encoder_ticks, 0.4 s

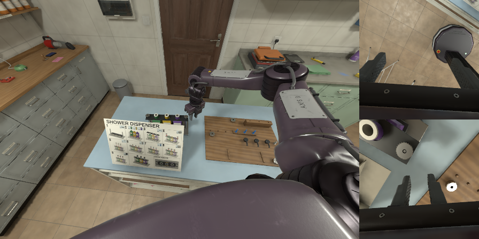R joints 91 38 -110 77 -71 5 114, 552 -245 171, 0 0 -100, 28 -96 0, 28. L joints 17 137 -17 112 -76 43 103, 326 483 458, 0 0 -100, 0 -100 0, 110. Torso joints 909. Base. Head -17 52. Camera 128 -21 753, 59 -19 -79, -30 -95 0
3083,2479,794,2929,1244,2102,3344,28,2242,3605,1853,3321,1188,2536,3221,110,909,0,0,2048,1850,2639

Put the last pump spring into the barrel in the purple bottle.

3089,2671,746,3031,1291,2072,3256,28,2239,3605,1854,3319,1188,2536,3220,110,909,0,0,2048,1852,2639
